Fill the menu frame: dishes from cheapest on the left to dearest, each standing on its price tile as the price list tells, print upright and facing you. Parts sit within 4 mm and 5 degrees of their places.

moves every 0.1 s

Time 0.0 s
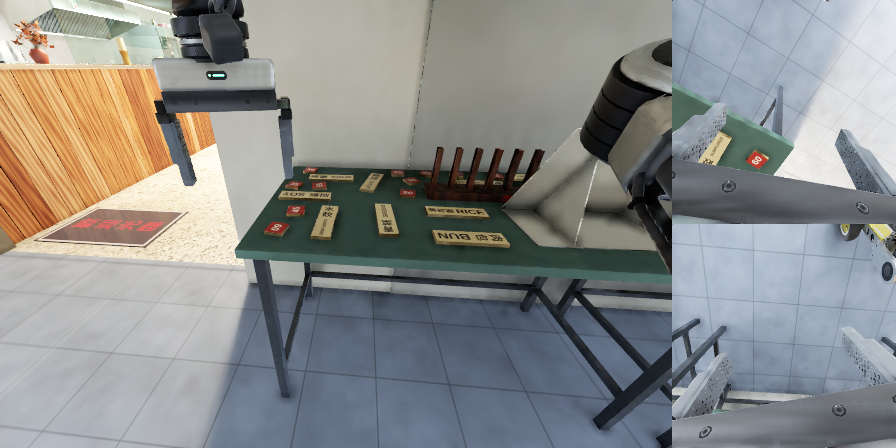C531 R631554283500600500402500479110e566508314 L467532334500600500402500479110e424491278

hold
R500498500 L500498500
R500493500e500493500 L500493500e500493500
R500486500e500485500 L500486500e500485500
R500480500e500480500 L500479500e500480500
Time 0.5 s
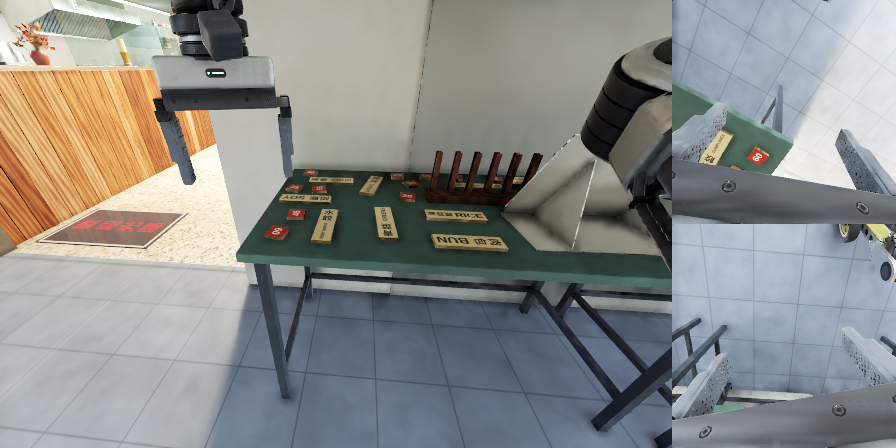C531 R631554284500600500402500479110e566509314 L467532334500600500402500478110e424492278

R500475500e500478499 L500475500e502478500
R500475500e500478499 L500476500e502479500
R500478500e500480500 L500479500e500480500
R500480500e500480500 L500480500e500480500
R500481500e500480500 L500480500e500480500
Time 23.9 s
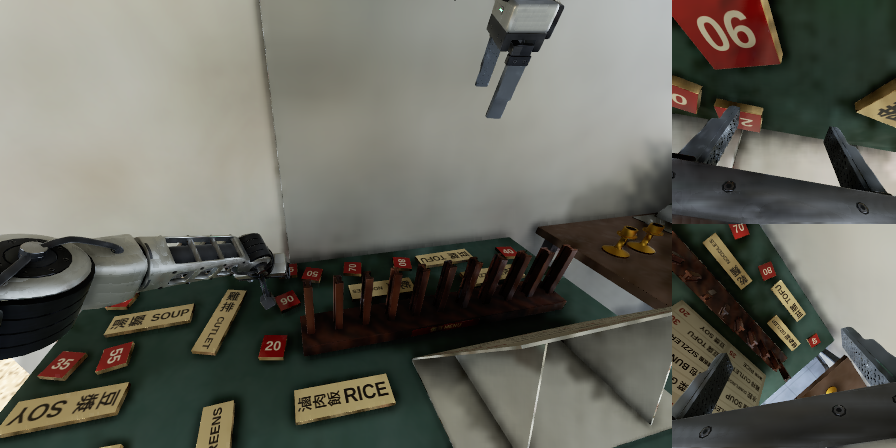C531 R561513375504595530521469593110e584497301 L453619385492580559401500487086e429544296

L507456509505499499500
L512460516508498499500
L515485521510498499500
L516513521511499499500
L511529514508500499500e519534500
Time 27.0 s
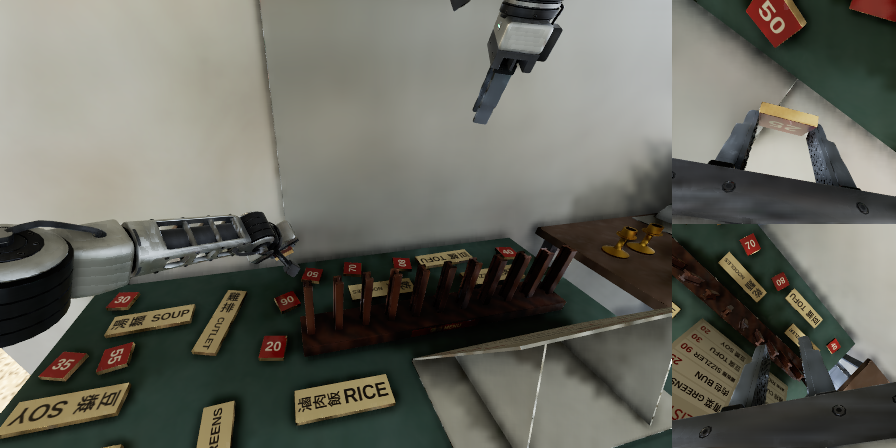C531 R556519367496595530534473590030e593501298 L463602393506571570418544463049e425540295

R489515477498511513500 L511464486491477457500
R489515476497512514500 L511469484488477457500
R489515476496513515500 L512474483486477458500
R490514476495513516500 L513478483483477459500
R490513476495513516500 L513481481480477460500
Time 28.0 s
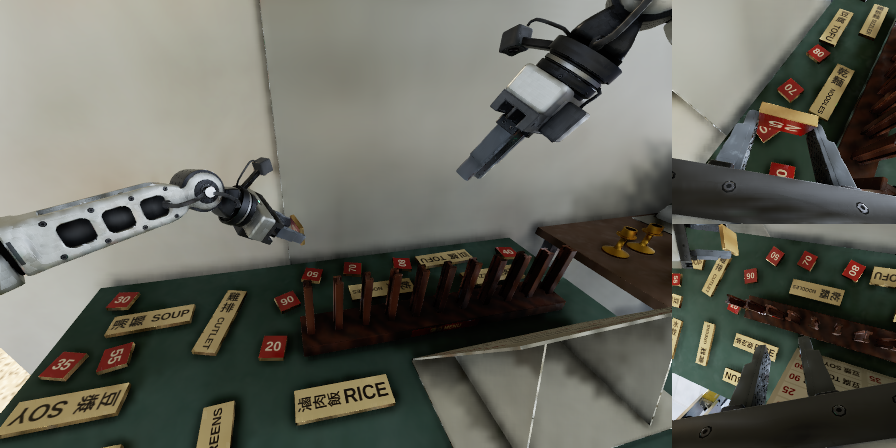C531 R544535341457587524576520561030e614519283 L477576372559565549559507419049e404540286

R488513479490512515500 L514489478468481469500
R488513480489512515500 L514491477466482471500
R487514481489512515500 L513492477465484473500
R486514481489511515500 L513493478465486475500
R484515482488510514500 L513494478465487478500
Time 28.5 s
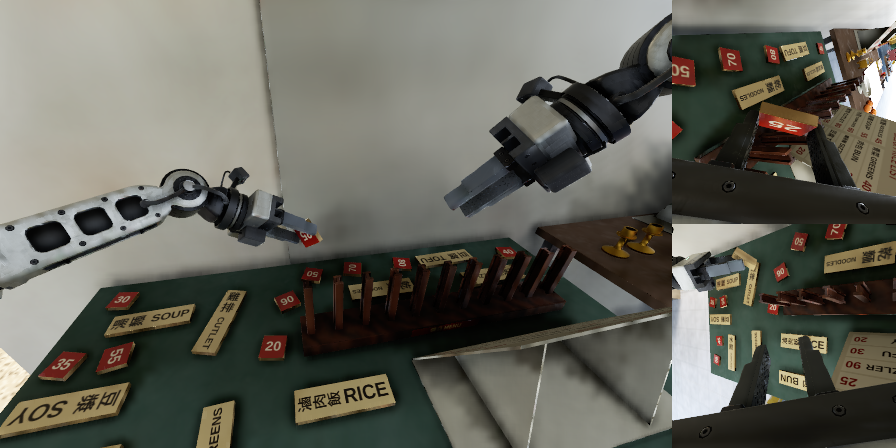C531 R537542330439577520577552536030e620528275 L484571360578554532563432463049e400544283

R483515484487509514500 L512494479465489480500
R481516486487509513500 L511495479466490482500
R479517488488508512500 L511496480467491485500
R477517490489507511500 L510496481468493487500
R477517493489506510500 L510497481469494488500
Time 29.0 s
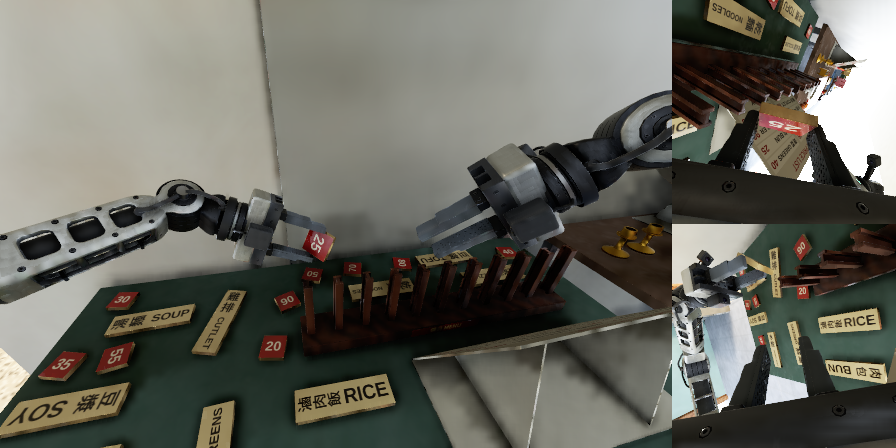C531 R526551323425564514566575509030e622533271 L491568349589542517538411526049e398546282

R477517496491505508500 L510498482471495489500
R479515498493504507500 L509497483472496490500
R482512499494503505500 L509497483473497492500
R484510500496502503500e495493510 L508498484474497493500
R487509501498501502500 L508498484475498494500
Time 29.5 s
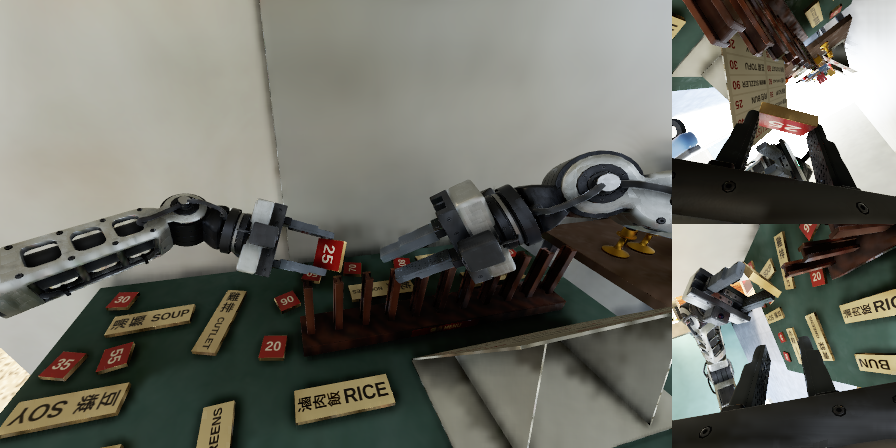C531 R515559322419557511557582494030e620532276 L496567339595532504519433572049e398548281

R490506502499500502500 L508498484476499494500
R495504501499500501500 L508498484477499495500
L508499485477499496500e500499500
L508499485478500497500e500498500
L508498485479501497500e500499500
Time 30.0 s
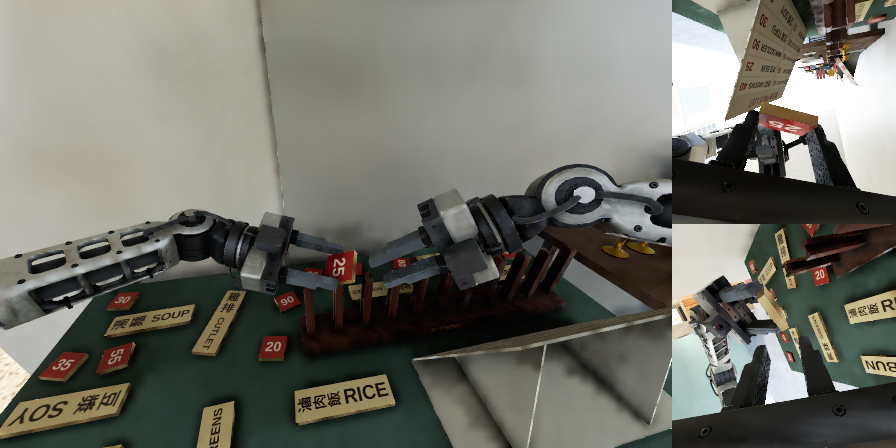C531 R512561322418556511555583493030e619531278 L500566331597523494513469594049e398549281

R500500500 L507498485480501497500
L507498486482500498500
L506499488486500499500
R499501500 L504499492490501499500
R494504501 L502499495495501499500
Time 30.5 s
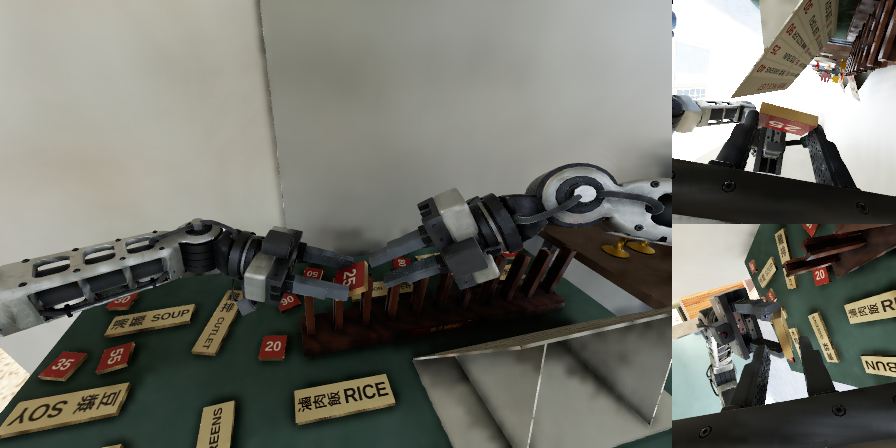C531 R512561322418556511555583493030e619531278 L503565324598516487513499599049e398549281

R488508502
R488508502
R491506501
R495503500
hold
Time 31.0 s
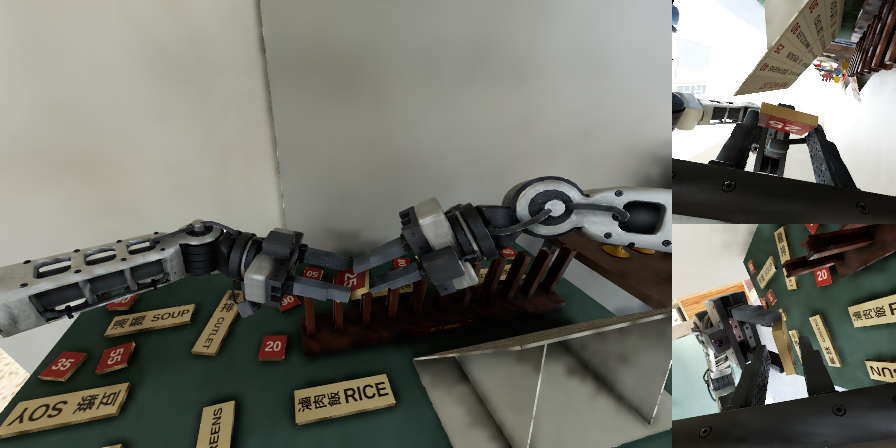C531 R507564323418556511555583493030e616529283 L504565323598516487514500599049e398549281

R500500500
hold
R501500500500500500470
hold
R500500500
hold
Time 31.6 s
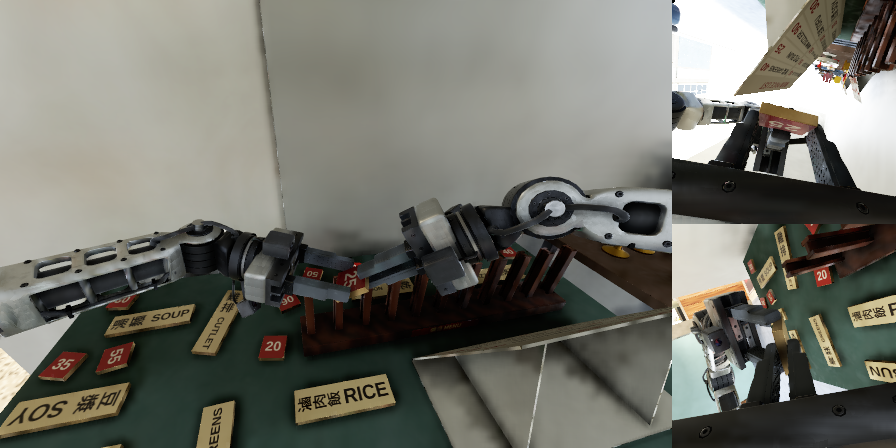C531 R507564323418556511555583493009e616529283 L504565323598516486514501599049e398549281

L500500501501499500500
hold
hold
L500500500500499500517
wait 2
L500500500501500500500
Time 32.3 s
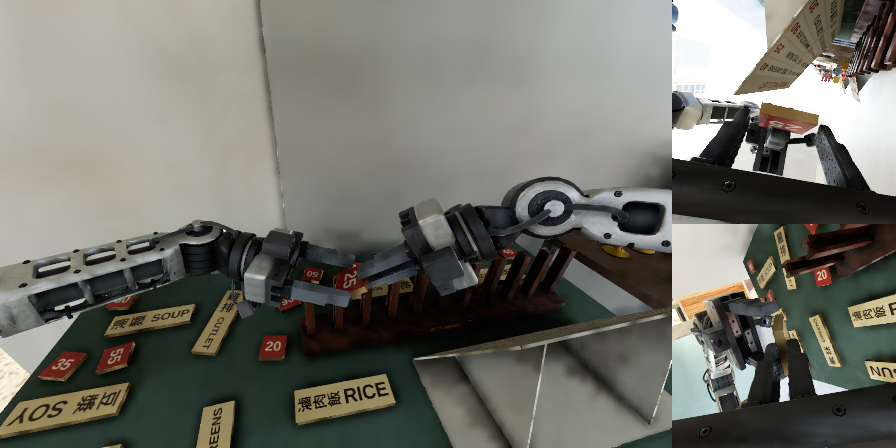C531 R507564323418556511555583493009e616529283 L504565323598516487513501599066e398549281

R503505500501499499500 L496494501502500501500
R510515499503498497500 L488484502505500503500
R511517502509492492500 L481485501514501510500
R506511507519483484500 L478499500528503520500
R501504513524476478500 L475515500537507527500
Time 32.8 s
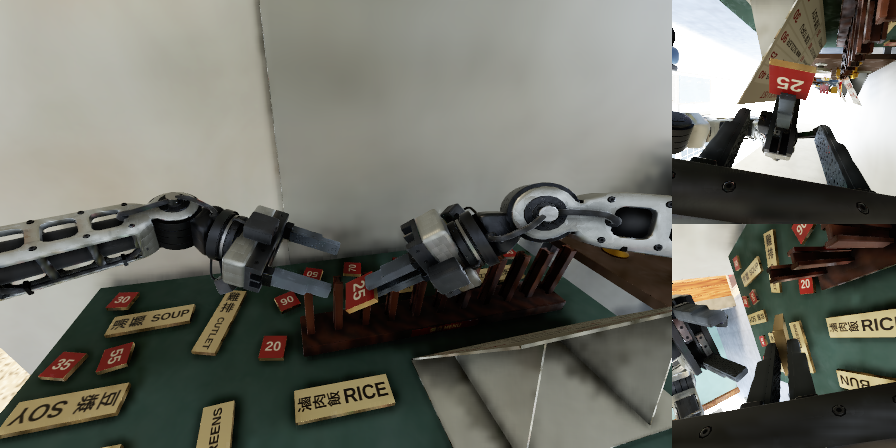C531 R511570324424565509565575513009e616529285 L496561324594534491517479596066e393538278

R498499516525472476500e476475529 L473525500538511530500
R497497518523470476500 L473532501536515531500
R496496520521468476500 L472537503533518533500
R495496521518465477500 L472542505529521534500
R495496521515464477500 L472545507525523534500
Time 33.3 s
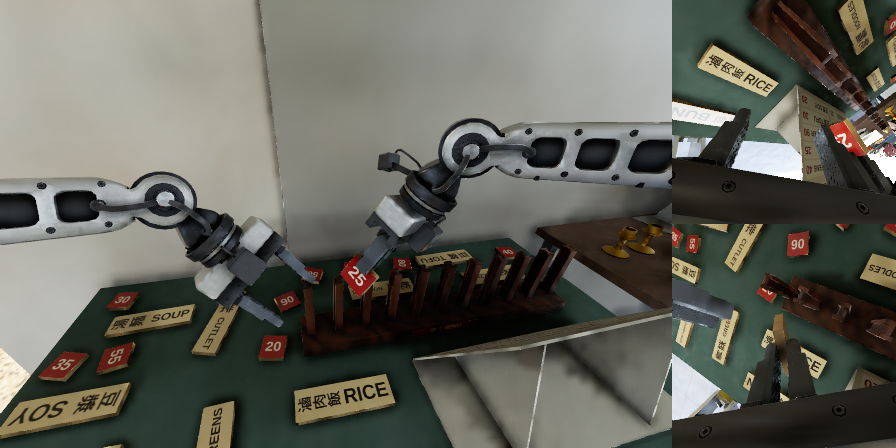C531 R509569334455589505560525576009e599517301 L481580325557582507565450557066e395521277

R495497520512463478500e458481523 L473549509521524533500
R495498520509461478500 L474553513517524532500
R496501519506462479500 L477554516512522529500e535500523
R497505516504464481500 L481554519508518525500
R498510512502471486500 L487547519505513519500
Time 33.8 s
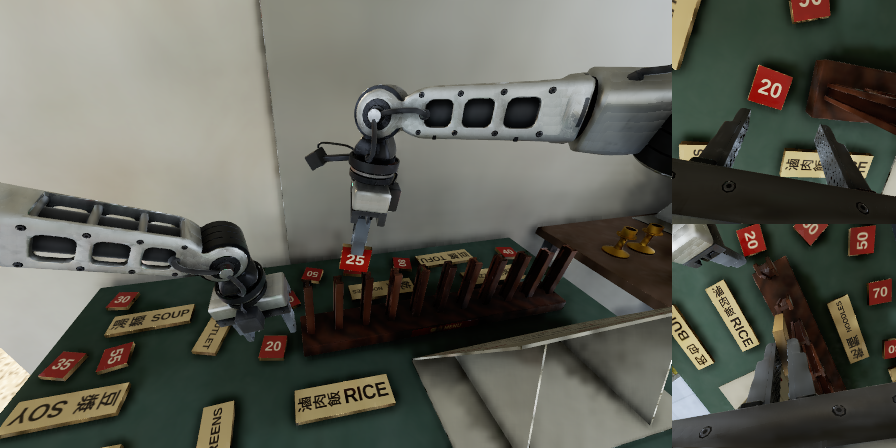C531 R507568344492600501497499600009e576510312 L468608332510598519599488510066e410519287

R499515509500482491500 L492537516503509512500
R500514505500492495500 L496523510501505507500
R500507502 L499510504
hold
hold
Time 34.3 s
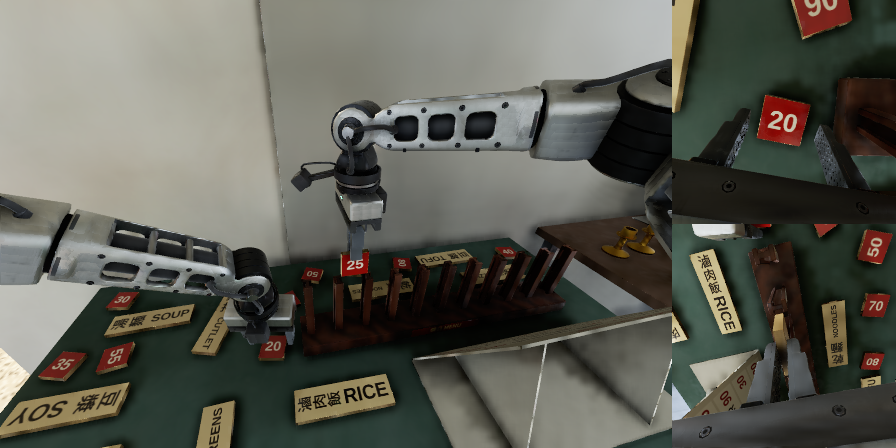C531 R507573347501600500481500598009e570512314 L466619337499598520600500500066e417525292

hold
R500503500500500501500 L500502500
R500506499 L500504499e497507500
R500509499 L500507499e496510500
R500510500 L499509500e496511500
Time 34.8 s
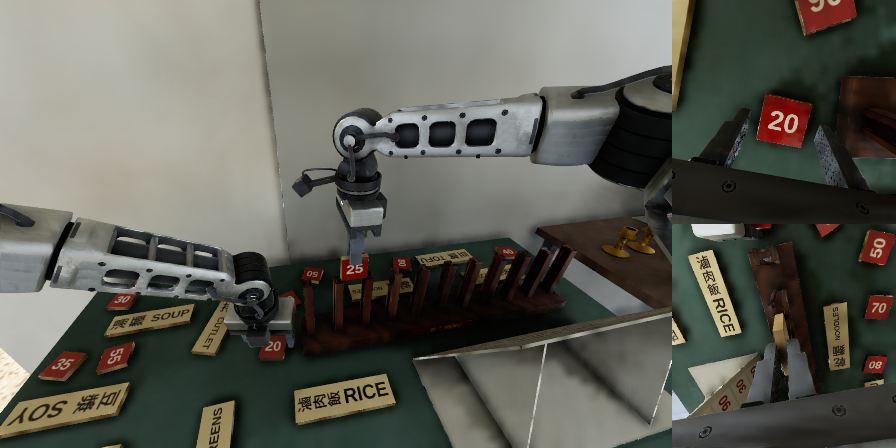C531 R506576347500600500480500598009e571513315 L466621337500598520600500501066e416527292

R500515500 L500509501e498508500
R500522500 L500509500e501506501
R500534500 L501507500e501506501
R500543500 L500505500e500502500
R500547500 Le500501500
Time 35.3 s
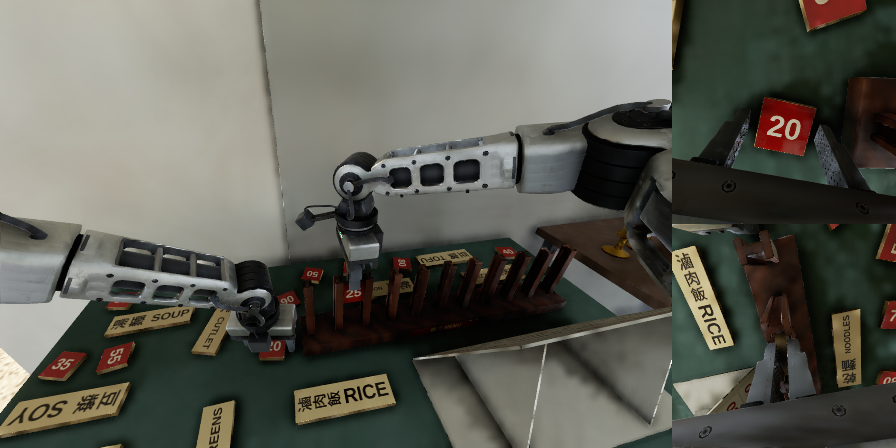C531 R506594347501600500481500598009e570520317 L466625337500598520600500501066e416531292

R500545500
R500535500
R500523500
R500511500
hold
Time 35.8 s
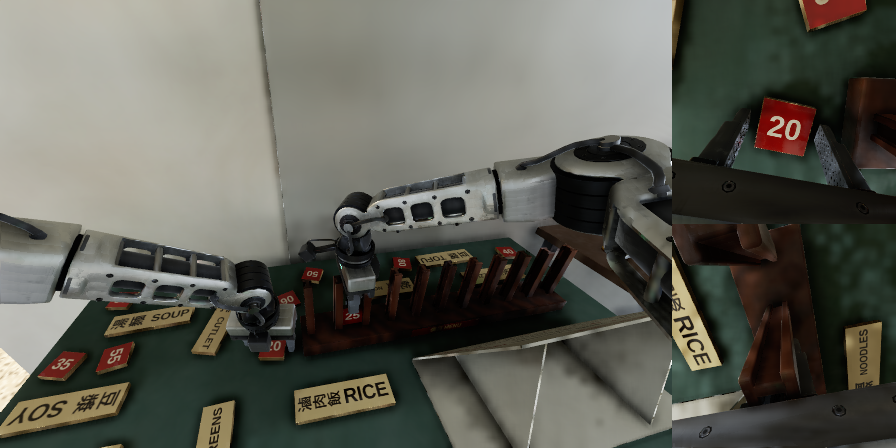C531 R506607347500600500480500598009e568528319 L466625337500598520600500501066e416531292

hold
R500499500500500500521 L500500500500500500470
hold
R500500500
hold
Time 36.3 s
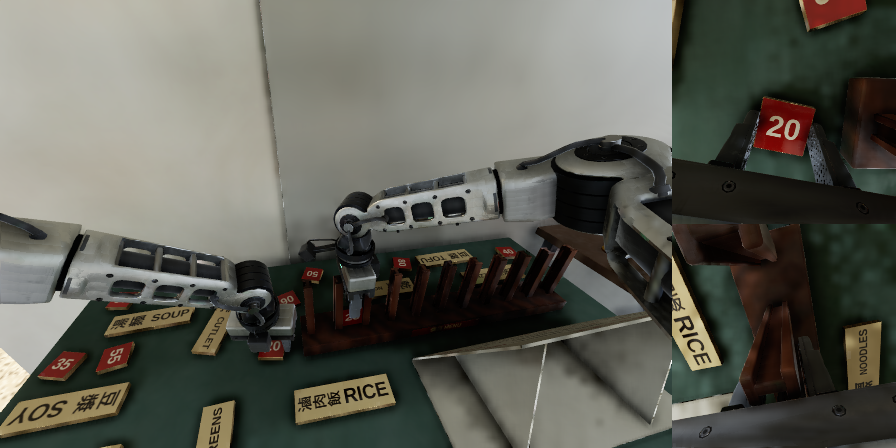C531 R506607347500600500480500598030e568528319 L466625337500598520600500501049e416531292

hold
hold
R500482500 L500490500
R500462500e503479496 L500479500501501499500
R500448500e504473494 L500470498501506498500
R499446499499501501500e505475493 L500466497501512496500
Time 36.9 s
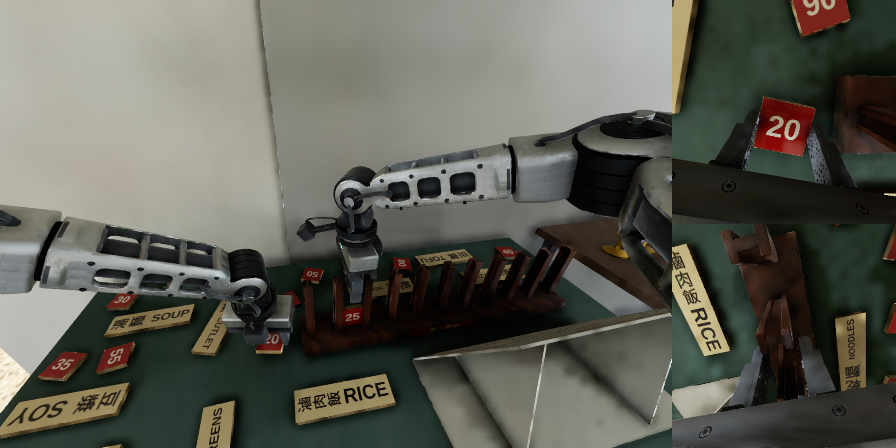C531 R506593347500600501481499598030e570521317 L466617337502598521600499497049e414526290

R496454496496509506500 L499465493503519493500
R491465492493520512500 L497467489505524490500
R483474484487531518500 L494472485508527489500
R475481476481538522500 L493478483510529489500
R468488471476539522500 L492483480511530489500
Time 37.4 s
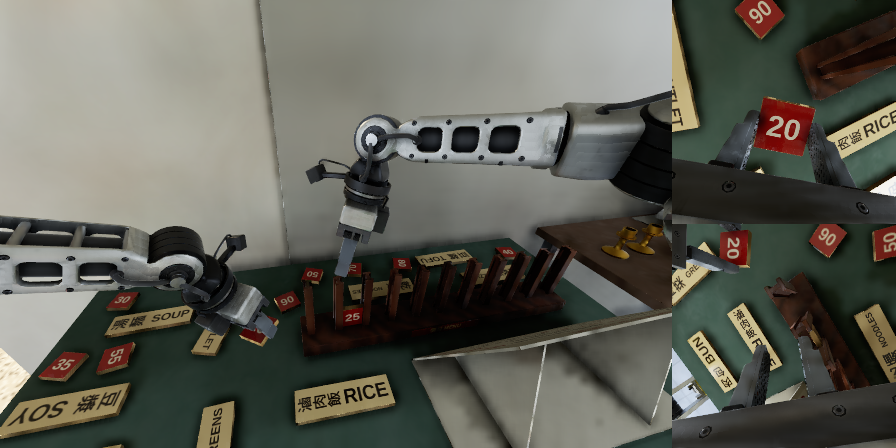C531 R499575340472595488522519596030e579518313 L463601330529592526587486452049e394522276

R463494469472538520500e515513497 L491486479513529489500
R458501468469535518500e508516500 L490487478515527490500
R455507467468531517500e500521504 L490488477516525490500
R453514469470525514500 L490488478515522491500
R453519472474518511500 L491487481513518493500
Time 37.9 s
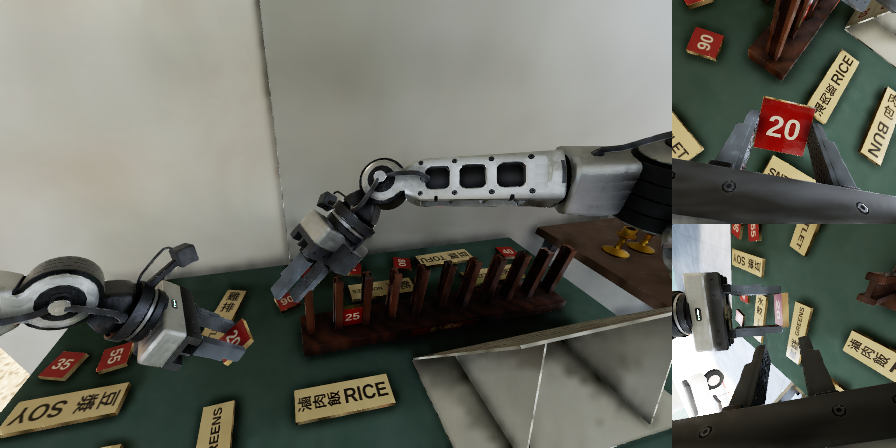C531 R476576323432567472554573543030e581527315 L458593318559576528551492414049e376532254

R460520479481512507500 L492488485510513495500
R470519485489507504500 L494490489507509497500
R479516490 L497494493
R484512493499500501500
R488509496 L500500500500500500500
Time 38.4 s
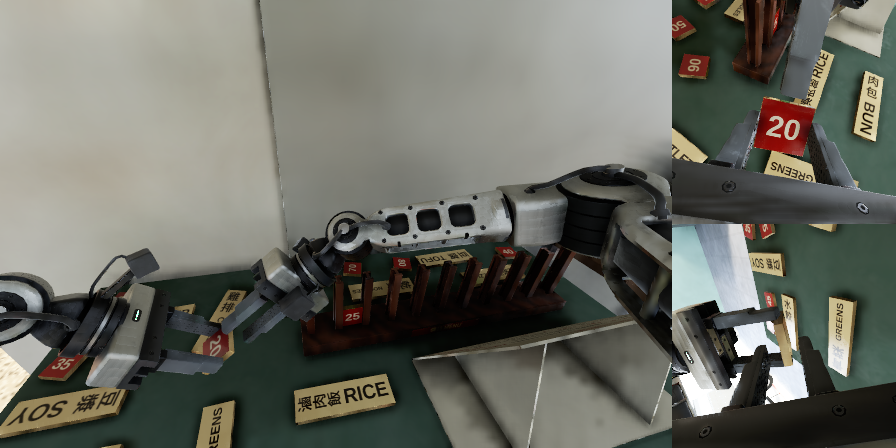C531 R461585315424556468552583521030e571536319 L455588313566570527538500408049e372535245

R492506497
R496503497
R499501499
hold
hold
R500500500500500500470
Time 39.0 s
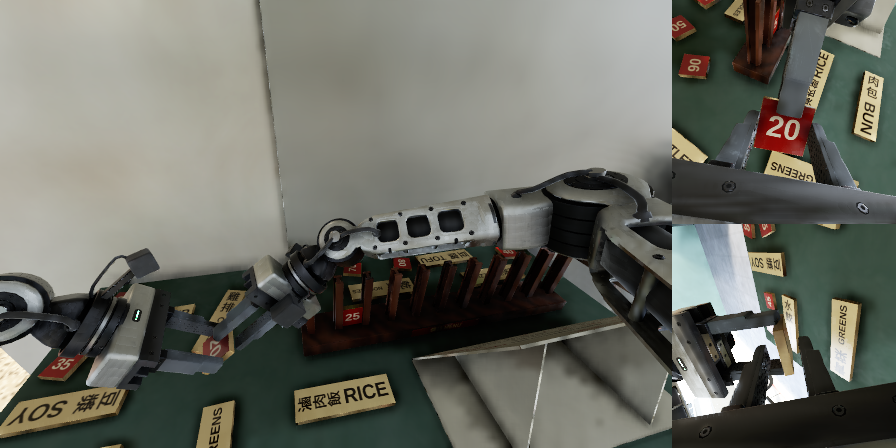C531 R458586314423556468552583521030e569537319 L455588313566570527538500408049e372535245

hold
hold
hold
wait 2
L500500500501500500517
hold
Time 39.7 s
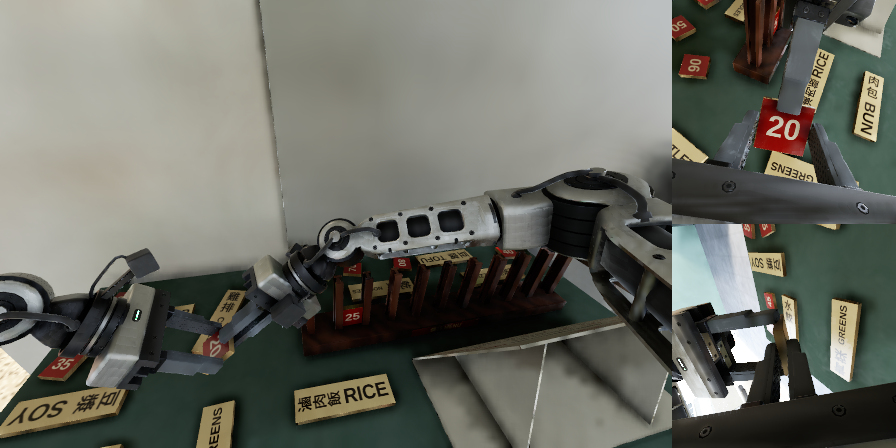C531 R458586314423556468552583521009e569537319 L455588313566570528538500408065e372535245

hold
hold
R504504502501500500500 L495493499499500501500
R511510505504498499500 L485480496498500502500
R518504509510494496500 L468478498497501507500
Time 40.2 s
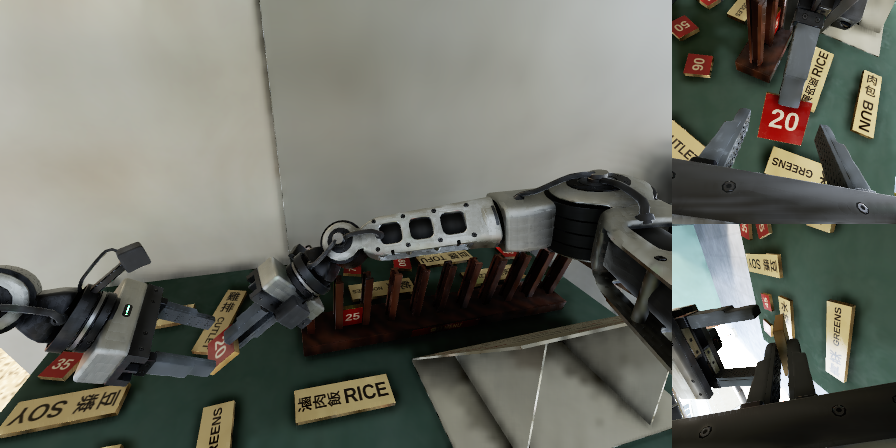C531 R461588315424557469552582524009e570537319 L452584312565571527539500408066e371534242

R522488514519488493500 L450488506494501515500e498488491
R525474519525482490500 L438501515492500519500e502487504
R528467523528477487500 L434512520492500520500e504490512
R529465526529473485500 L434520522492501520500
R530466528528471484500 L436526522492501520500
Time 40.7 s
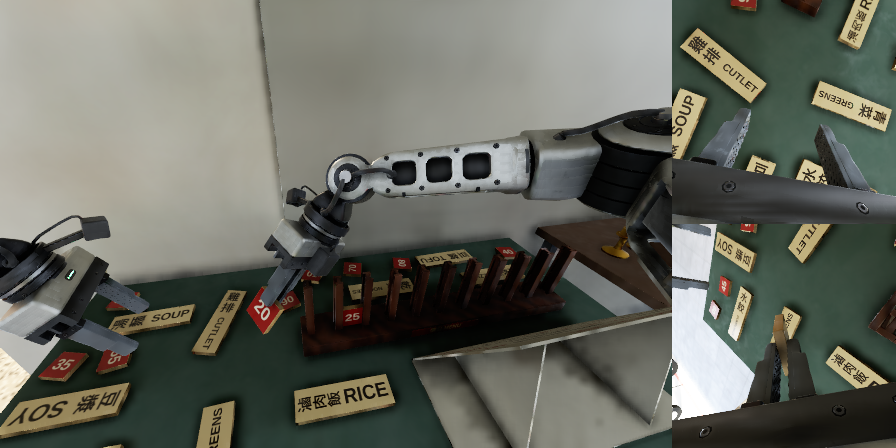C531 R475576326448582478546549574009e572520316 L420586319539590516537500407066e372529244

R530470528525468483500 L440533522492500520500
R530474528523465481500e481474495 L443539521493500519500
R528485528520464479500e477479497 L449545519494500517500
R524500525516465479500e476489500 L459550515494500516500
R517514519511472483500e480498502 L472548510495501513500
